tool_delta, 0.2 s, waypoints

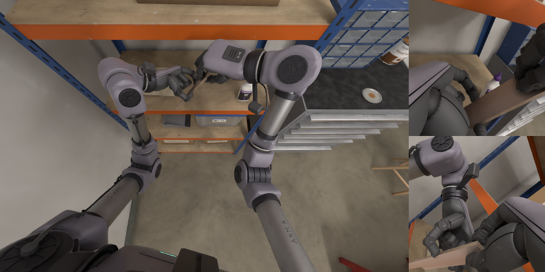R 0 316 300, -37 84 40, -83 -49 28, 1, tips 15 38 124, 21 54 125, 5 53 125, -11 48 121, -29 49 109. L -31 394 312, 76 60 -25, -22 -12 -97, 16, tips 15 -24 108, 23 -67 109, 5 -45 63, -12 -43 56, -28 -40 51. Base. Camera 1615, 0 93 36, 100 0 0

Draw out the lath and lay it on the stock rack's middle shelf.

R504491516500500500499t503520492i499491497m500485491r500500500l500500500 L485498511500500500485t502488497i499514493m500500500r500500500l500500500 B500500500
